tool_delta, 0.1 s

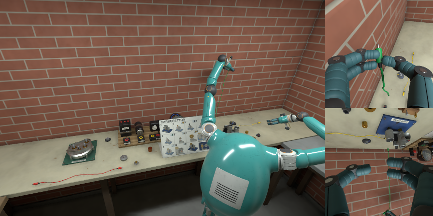R 891 730 1172, -47 59 65, -83 -5 -55, 26, tips 0 -22 129, 12 21 130, -12 21 130. L 635 392 1547, 59 52 61, 60 22 -77, 5, tips 0 13 130, 12 -7 130, -12 -10 131. Base. Camera 971, 0 46 89, 100 -1 0

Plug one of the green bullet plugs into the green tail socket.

R500500500t500500500m500500500 L500500500500500500496t500497499i500500500m500503498 B500500500
